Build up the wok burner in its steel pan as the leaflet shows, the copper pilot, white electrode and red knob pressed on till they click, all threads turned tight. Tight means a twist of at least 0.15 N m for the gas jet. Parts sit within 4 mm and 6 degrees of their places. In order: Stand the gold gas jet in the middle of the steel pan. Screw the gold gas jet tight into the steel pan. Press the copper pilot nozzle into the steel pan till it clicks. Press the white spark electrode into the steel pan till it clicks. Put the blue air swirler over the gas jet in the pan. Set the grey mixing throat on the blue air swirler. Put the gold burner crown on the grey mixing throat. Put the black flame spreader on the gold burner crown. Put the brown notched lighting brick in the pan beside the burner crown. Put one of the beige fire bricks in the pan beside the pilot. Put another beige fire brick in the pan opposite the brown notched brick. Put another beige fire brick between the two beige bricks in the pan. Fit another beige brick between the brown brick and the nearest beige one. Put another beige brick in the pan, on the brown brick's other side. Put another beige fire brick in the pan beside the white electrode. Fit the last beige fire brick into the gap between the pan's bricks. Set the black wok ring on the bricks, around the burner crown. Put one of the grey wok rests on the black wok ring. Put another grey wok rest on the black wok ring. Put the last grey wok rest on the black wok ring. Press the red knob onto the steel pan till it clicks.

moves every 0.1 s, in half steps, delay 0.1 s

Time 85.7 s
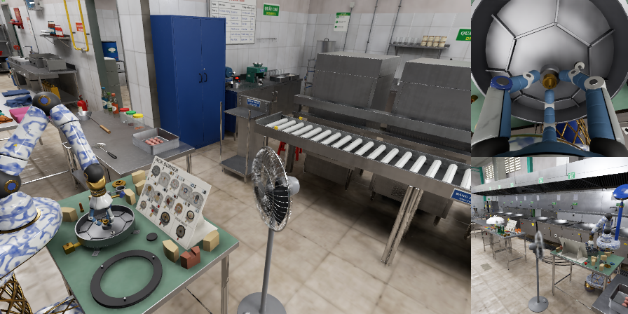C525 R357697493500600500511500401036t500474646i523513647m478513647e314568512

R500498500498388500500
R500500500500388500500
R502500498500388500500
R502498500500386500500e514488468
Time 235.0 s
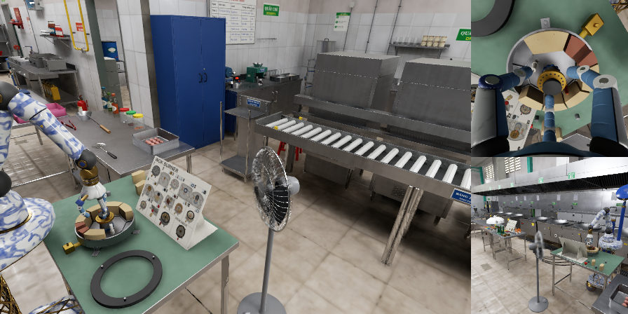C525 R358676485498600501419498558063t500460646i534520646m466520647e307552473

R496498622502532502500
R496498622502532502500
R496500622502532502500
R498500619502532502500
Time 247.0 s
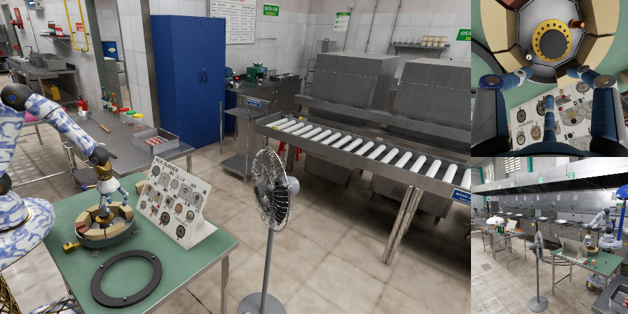C525 R369676498503600507521493597063t500461646i535520646m466520647e310555484

R491500624498488500500
R493498628498488500500
R499500625498486502500
R501500625498486502500e499540565
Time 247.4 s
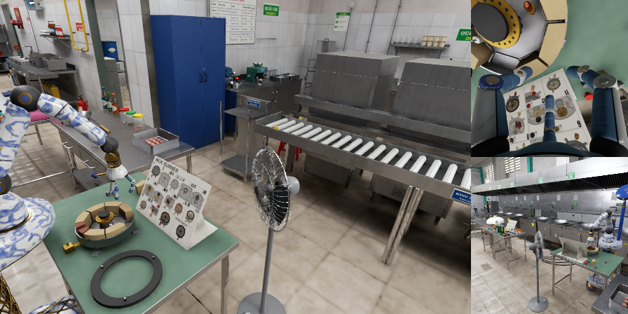C525 R367676521503600505514495599064t500461646i535520646m466520647e308559496

R505500624498488500500
R507498624498488500500
R511498624498488500500
R513500625498490500500
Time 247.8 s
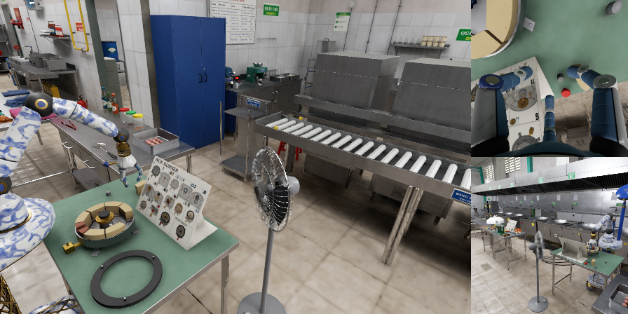C525 R368676550501600501503499600064t500461646i535520646m466520647e309569509

R514502615500490500500
R515506599500490500500
R514528573
R510552545502496500500
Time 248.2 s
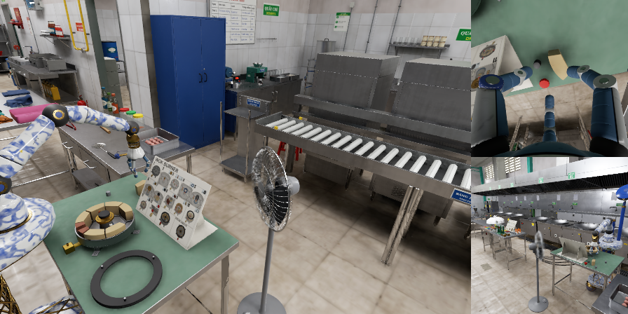C525 R370677573500600499496501600064t500461646i535520646m466520647e313583521

R507554521
R503540506
R500522500
hold
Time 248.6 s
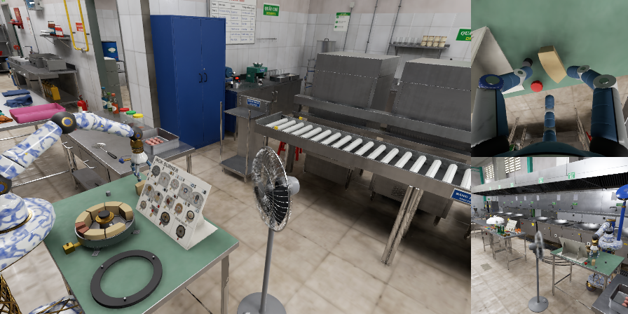C525 R371687578500600500495500600064t500461646i535520646m466520647e317593525

R502500498
hold
hold
hold
R496512501
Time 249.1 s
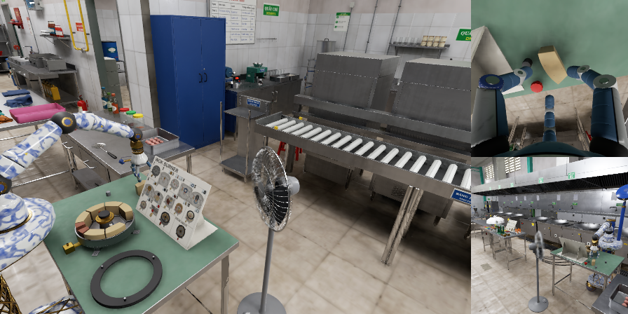C525 R371688577500600500495500600064t500461646i535520646m466520647e317593525

R494526501500498500500
R494542501
R498550500
R498546500
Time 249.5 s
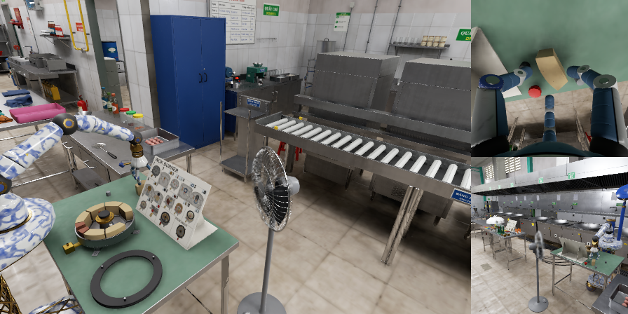C525 R370694577500600500494500600064t500461646i535520646m466520647e317595526

R500530500t500502500i498499500m503498500
R500516498t500504500i496498500m505497500
hold
Rt500504500i496498500m505497500
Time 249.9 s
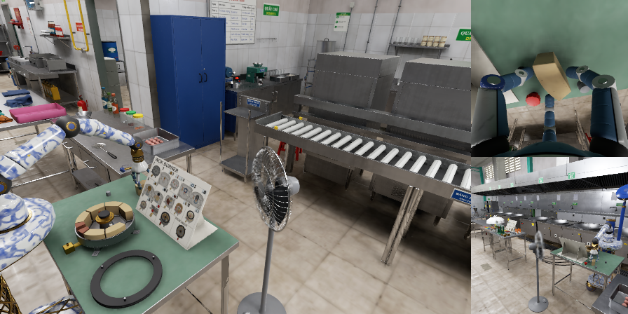C525 R370700577500600500494500600058t500463646i532519646m469518647e318598528

Rt500504500i496498500m505497500
R500500500t500504500i496497500m505497500
Rt500504500i496497500m500500499e495504507
Rt500504500i501500500m500500499
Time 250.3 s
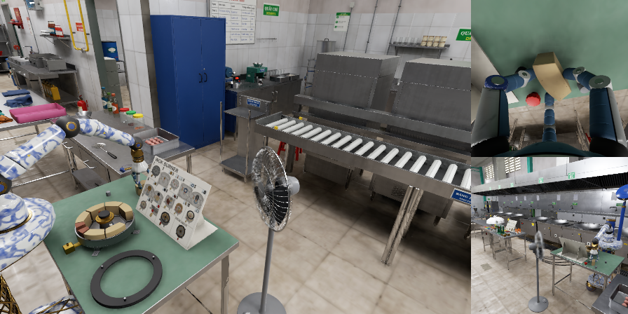C525 R370700577500600500494500600048t500468646i529516647m473515647e318598528

Rt500499501i499500500m502499500
Rt500502499i495497498m507497498
Rt500506498i490494497m511494497
Rt500509497i488493496m513494496
hold
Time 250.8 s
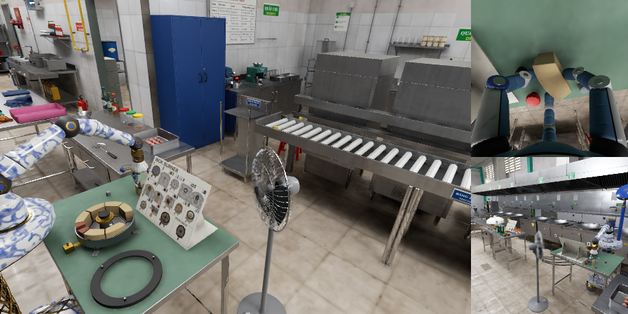C525 R370700577500600500494500600045t500470646i528516646m474514646e317599528

R500496500i488493496m510498497
R500478500t500506498
R500454498i488493496m509499497
R500418488500498500500m509500497
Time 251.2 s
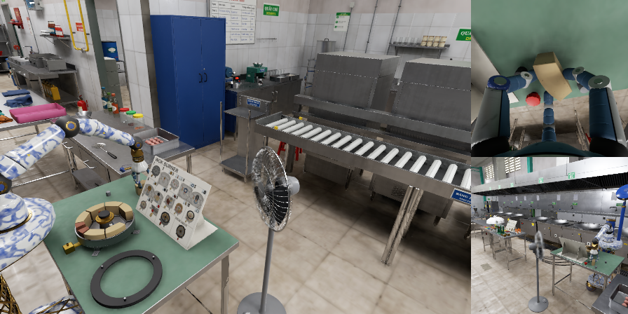C525 R370700577500600500494500600043t500472646i528516647m476512646e317598528

R502392473500496500500
R507388449500492500500
R510400424498488500500
R515426401498484500500
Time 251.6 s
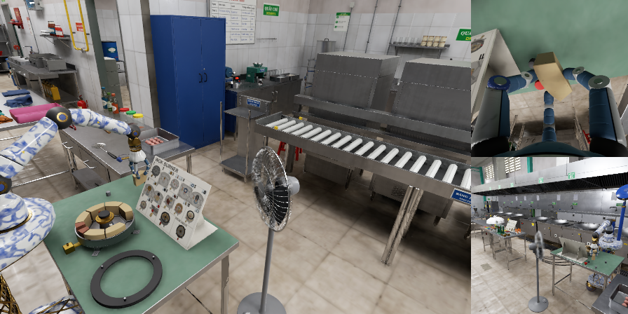C525 R371679572500600501491499600042t500472646i528516647m476512646e314584522

R515452387498480502500m509501497
R516476379498478502500
R517488375498478500500e500454441
R517494373498478500500e500462443
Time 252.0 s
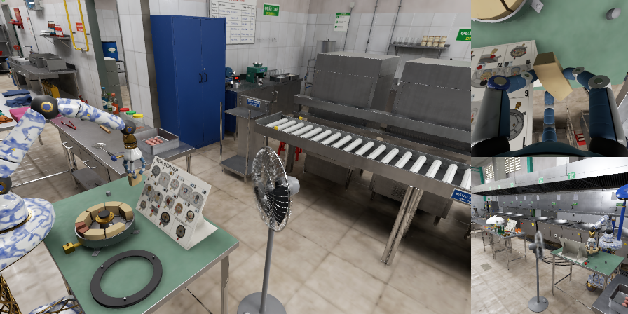C525 R374669550500600501478499597042t500472646i529516647m477513646e313570508

R517498375498478500500e505468445
R517498375498480500500
R518498377498480500500
R517498375498478502500
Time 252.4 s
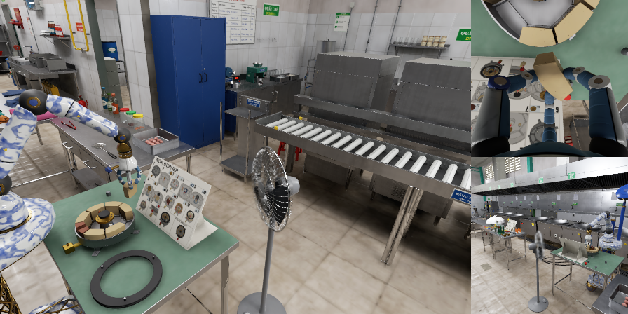C525 R378668524501600501463500593042t500472645i529516647m477513645e314562496

R516500379498480502500i487492495m508501498
R513510399498484500500
R508522426498488500500
R505530459498492500500
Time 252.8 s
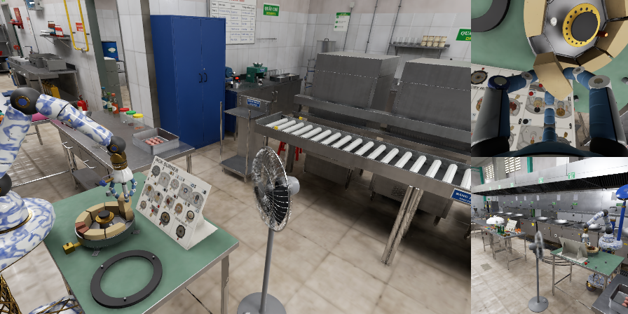C525 R381669499500600501450499587043t500472645i529516647m477513646e316559485

R504532483
R500520498
hold
hold
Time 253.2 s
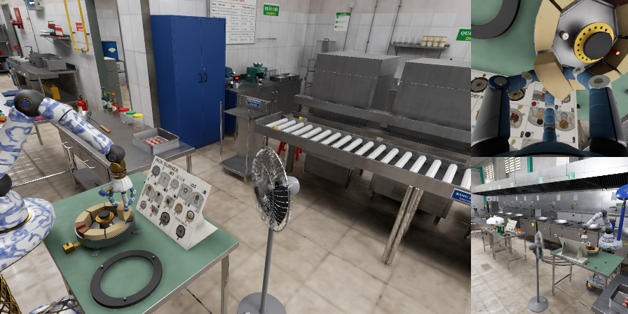C525 R382676494500600500447500585043t500472645i529516647m477513646e320561484

hold
hold
R508500499500504502500
R512506498501508504500
R510522499501508504500
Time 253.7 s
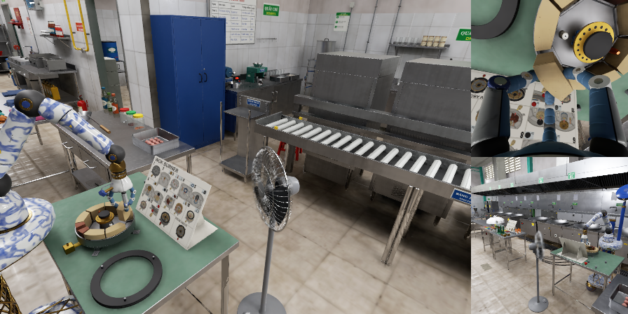C525 R382676494500600500447500585043t500472645i529516647m477513646e320561485

R506538499
R502548500
R500550500t501504499i486492495m507501499
R500542500
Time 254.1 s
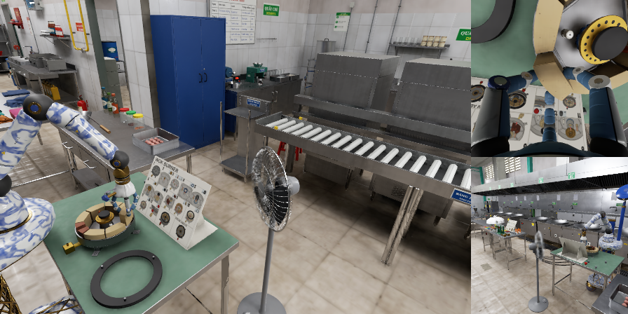C525 R384682494498600500451499587043t500472645i529516647m477513646e326565486

R500532498
R500524500
R498514500
hold
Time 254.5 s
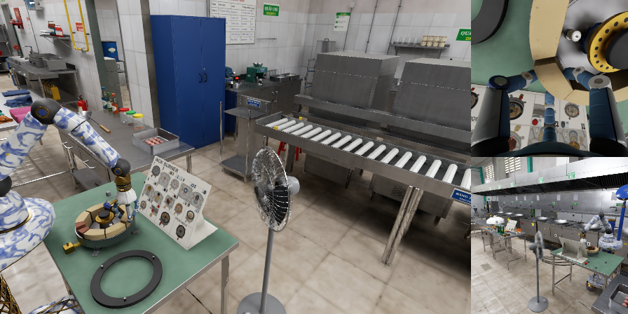C525 R384691494498600500451499587043t500472646i529516647m477514646e330569488

R500500500
hold
hold
Rt500503499i489494496m506500498
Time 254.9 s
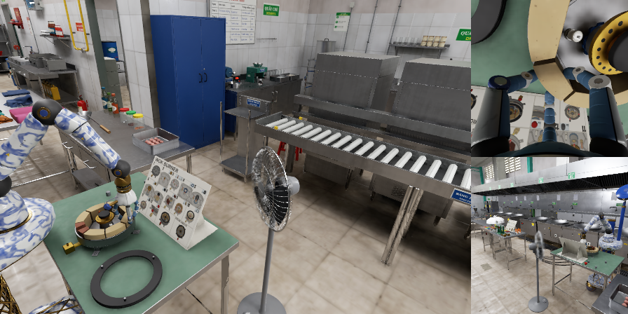C525 R384692494498600500451499587043t500472646i529516647m477514646e330569488

R502498500t500501500i496498499m502500500
Rt500499500i501500500m499500500
Rt500499500i501500500m499501500
Rt500498500i501501500m498502500
Rt500497500i501501500m498502500
Rt500495500i503502500m494504500
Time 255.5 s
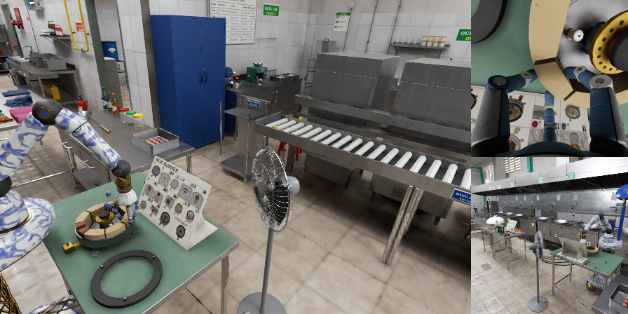C525 R384692494498600500451499587047t500470646i532517647m476514646e330569488

Rt500495500m494503500
Ri501501499
Ri498500499
R500496500m499501500e495500509
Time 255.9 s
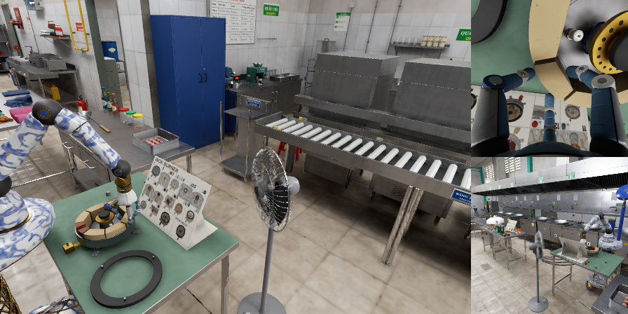C525 R384692494498600500451499587057t500465646i534519647m470517647e330569488

R500480498t500499500e489492506
R499464496500502500500e481484496
R505454479498512500500e480478487
R511452460498524500500t500496500i503501500m497502500e483480482
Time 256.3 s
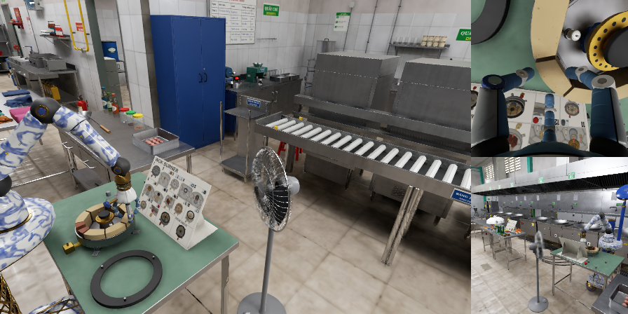C525 R384689494498600500451499587057t500464646i532519646m469518647e328567488

R518468437500538500500t500491500i507504500m492504500e497488478
R521488420500546500500t500486500i512507500m487507500
R524498412500552500500t500484500i514508500m485508500
R524500410498552498500t500483500i516509500m484509500
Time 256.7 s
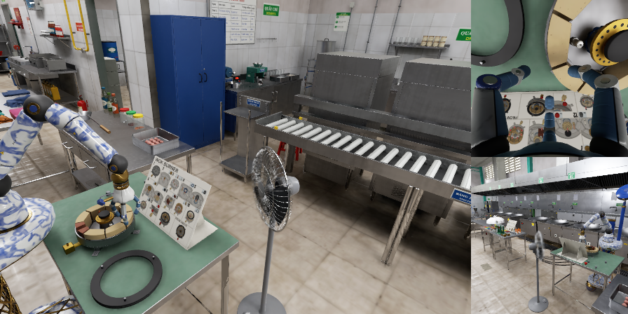C525 R388681481498600500474499597073t500455646i538522646m462522647e327565484

R522500410498552498500t500483500i516509500m484509500
R522500410500552498500t500483500i516509500m484509499
R524500410500554500500t500482500i515509500m485509499
R524498412500552500500t500488501i513508500m487508500
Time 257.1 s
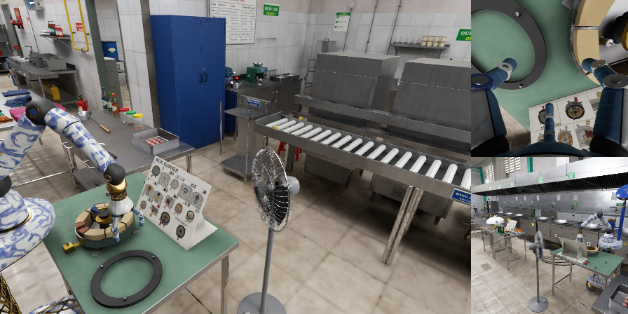C525 R393682463499600500512500599119t500432647i558533647m442533647e332567479

R524500412498552498500t500494501m492505500
R524504412498552498500t500495500
R521520418500548498500t500498499e539536478
R520540425500542498500
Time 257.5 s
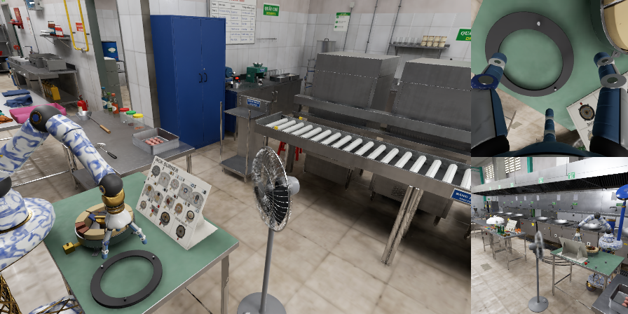C525 R397682446499600500545500589142t500420647i571541647m429541647e339572473

R515566447500530498500
R508580469500520498500
R504568485
R501544496
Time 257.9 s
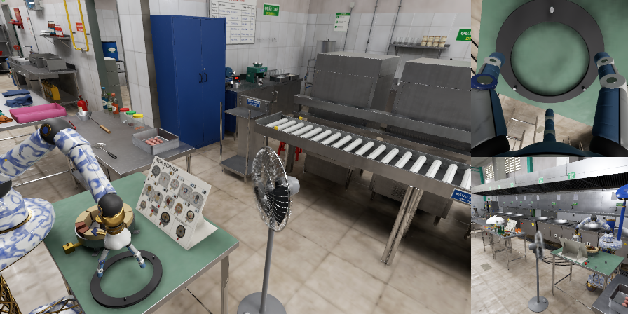C525 R401694432499600501569500573142t500418646i571541647m429541647e348582468

R500520502
hold
hold
hold
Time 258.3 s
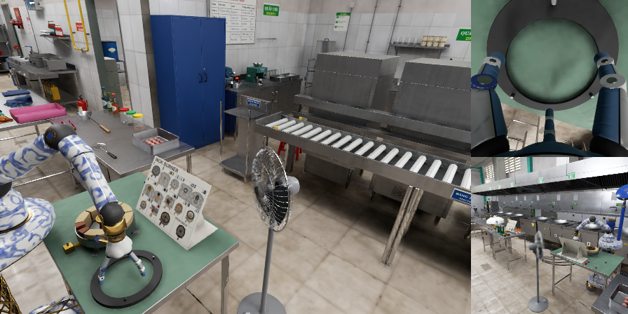C525 R401700431500600500569500572142t500418646i571541647m429541647e350585467

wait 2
Rt500495498i504502498m496502498
Rt500486492i512507492m488507492
Rt500478485i519511486m480511486
Rt500478484i520511485m480511485
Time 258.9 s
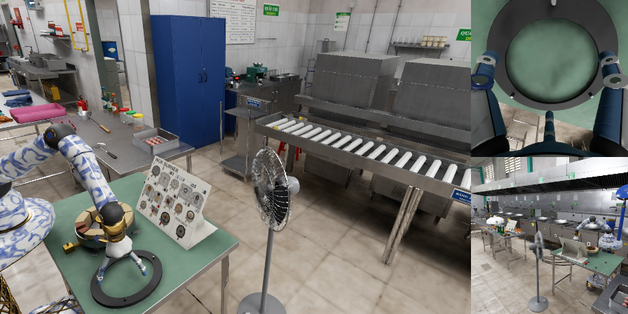C525 R401700432500600500569500572142t500408641i578546642m422545642e350585467

Rt500487489i514508489m486508489
Ri507504494
Rt500499498
Ri500500499m500500499
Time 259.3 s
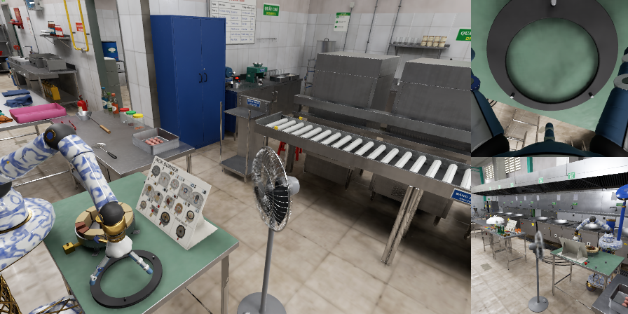C525 R401700432500600500569500572142t500391627i596555629m404555629e350585467

Rt500503502i497498502m503498502
R500504500t500508507i492495505m509495505
R502508500t500512510i490494507m511494507
R502510502t500512510i490494507m511494508
R503512504t500512509i490495508m511494509
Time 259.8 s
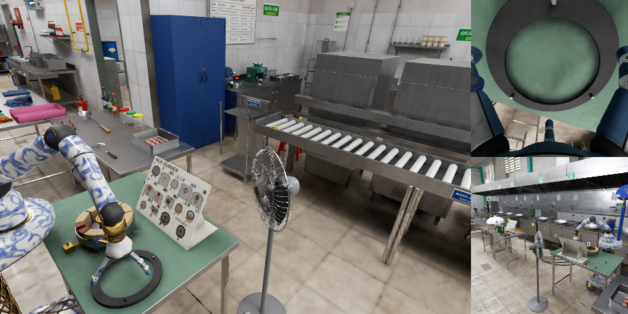C525 R401701432500600500569500572142t500399634i588551634m413550634e351585467

R503514504t500512508i490494508m510494508
R504516501t500511507i489494508m510494508
R504514501t500502501i497498501m502499501
R504514501t500507502i487492505m513493505
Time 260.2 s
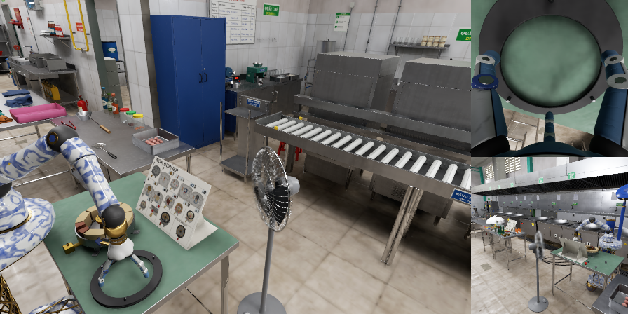C525 R402704432500600500569500572142t500414645i576544644m424544644e352587467

R503514504t500499499i497498502m504498502
R503516504t500501501i498499502m502499501
R502516502t500501501i501501500
R500518500t500510503i485491504m514492504
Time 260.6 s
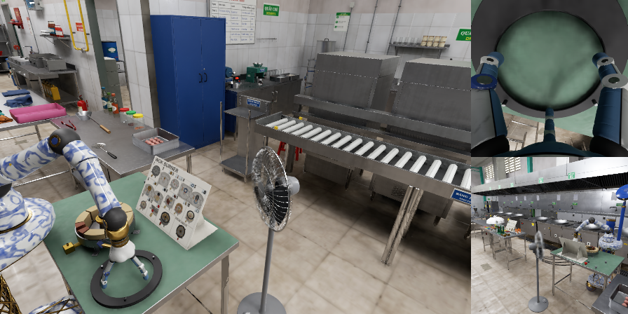C525 R403707433500600500569500572142t500416645i570540647m431540647e353589467

R500518500t500502501i499500500m499500500
R500516500t500496499i506503498m494503498
R500512500t500489495i514508494m487508494
R500508500t500497499i505503498m496503498
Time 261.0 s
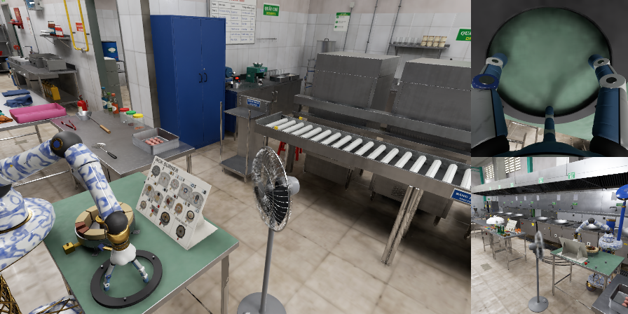C525 R403711433500600501569500572142t500419647i567539648m432539648e355592466

R502506502502500498500t500494496i507504495m495503496
R503502504503500495500t500499500i502501499m499500500
R505502503505500495500t500494495i507504495m494503496
R505502505505500495500t500499499i502502499m499500500
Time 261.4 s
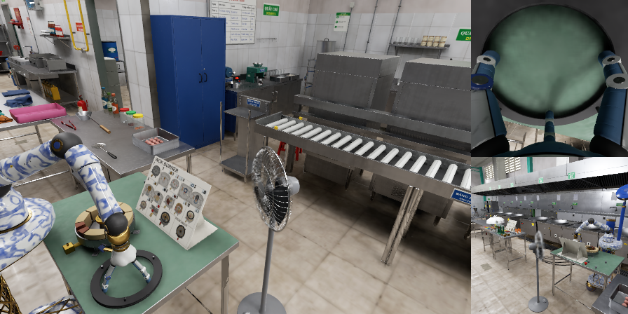C525 R403712433501600501569498572142t500412643i575543644m425543644e355592465

R505502505505500493500t500495495i507505495m495503496
R507502507507500493500t500498498i506505496m496503497
R507502507507500493500t500494495i512509491m489507492
R507502507507500493500t500490491i518513485m482512486
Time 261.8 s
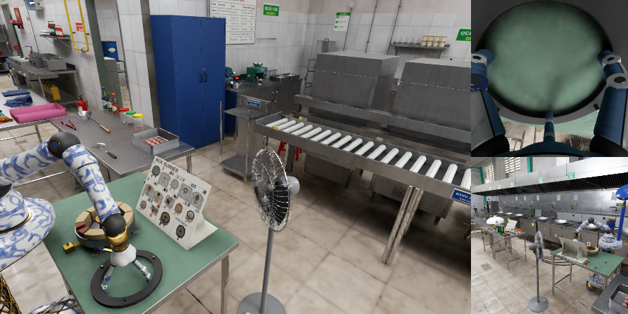C525 R404712434504600504569494572142t500406638i575542644m426542644e354591463

R505504507507500493500t500484485i526518477m474517478
R505502507t500482484i532521471m469520472
Rt500481485i535524467m466523468
Rt500479484i537525461m463525462
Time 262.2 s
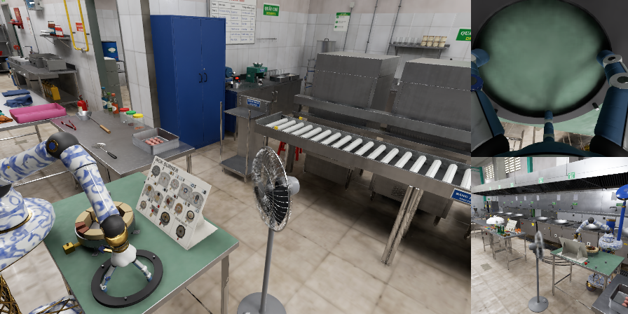C525 R405712434506600506569491572142t500404634i575541643m426540643e354590462

Rt500477483i540526454m461527455
Rt500476481i542528448m458528448
Rt500474480i543528445m457528446
Rt500472478i543528444m457528446
R505498505t500471477
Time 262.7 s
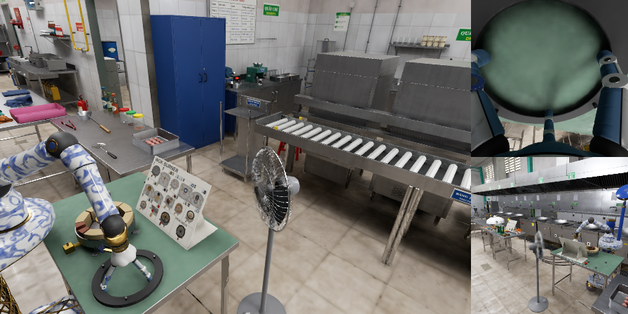C525 R405712435507600506569491572142t500405635i575542645m426541646e354590462

R503490504t500470474m457529445
R503482504t500469472i543529444
R502468502t500468470i543528444e488478498
R500448500t500466468m457527444e482468502
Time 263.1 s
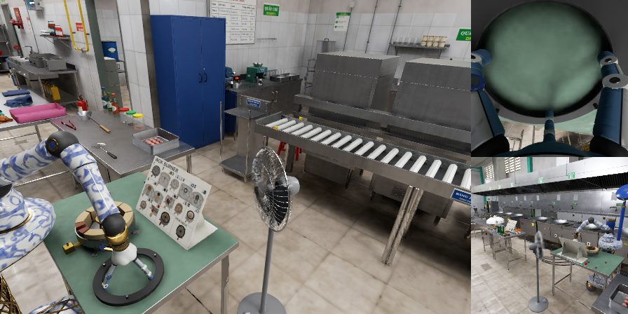C525 R405711436507600507569490572142t500406637i575544645m425543645e354590462

R496432503t500465466e475458507
R493424507t500464465e469454512
R489422512502500500500t500463464e466454517
R486424518t500462462
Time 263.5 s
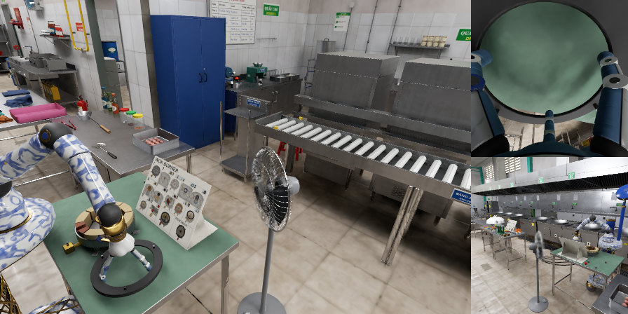C525 R405699436508599508569488571142t500406636i574544645m425543645e349582463

R481428525t500461461i544527444m457528444
R474434534t500461461
R466438545t500461460
R457444558t500462460
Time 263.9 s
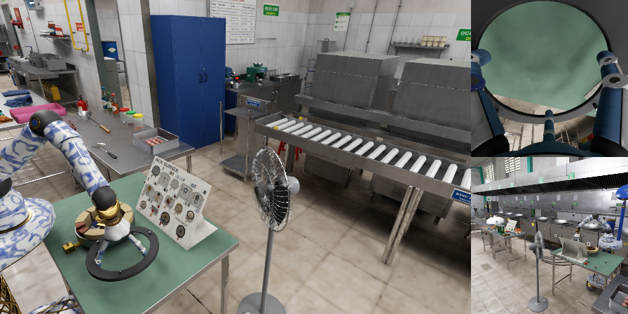C525 R400686442509599509569488571142t500405635i575542645m426542646e341573467

R449452568t500462461
R444464576t500461461
R440476581t500461461
R438484581500498502500t500461461
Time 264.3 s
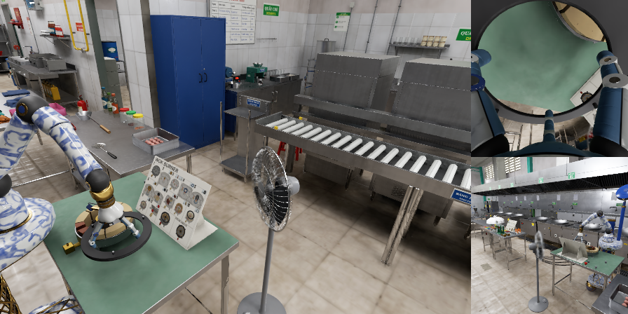C525 R390678456509599509569488571142t500405635i575542645m426542646e329563474

R438490581t500461461
R439492583t500461461i543528444m457529443
R439492583t500461461
R438492581t500461461e446480521
